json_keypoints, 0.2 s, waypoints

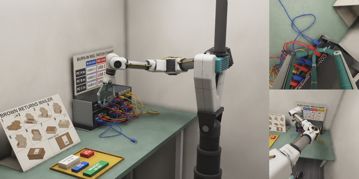R 723 -115 148, 19 9 -98, 97 12 20, 10, tips 0 -6 199, 15 8 200, -9 5 201. Base. Camera -510 1583 781, 50 -83 -25, -86 -51 0
{"arm": {"points": [700.1, -125.8, 265.0, 708.6, -116.5, 144.8, 737.3, -112.9, 150.7], "thumb": [0.0, -6.2, 199.4], "index": [15.1, 8.0, 200.4], "middle": [-9.1, 4.7, 200.7]}, "base": [0.0, 0.0, 0.000]}

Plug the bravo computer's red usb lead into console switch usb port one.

{"arm": {"points": [703.2, -124.6, 265.5, 716.6, -114.3, 146.3, 736.1, -111.9, 150.3], "thumb": [0.0, -12.4, 199.5], "index": [6.1, 2.6, 195.3], "middle": [2.2, -0.9, 195.8]}, "base": [-0.2, -0.6, 0.000]}
